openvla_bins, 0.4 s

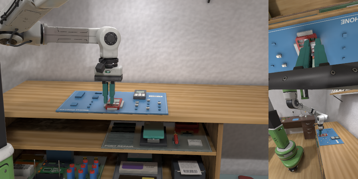R -92 37 1244, -1 97 23, -100 -3 7, 12. Base. Camera 366, 1 -97 -23

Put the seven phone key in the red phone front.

127 131 130 128 128 128 26 128 128 128
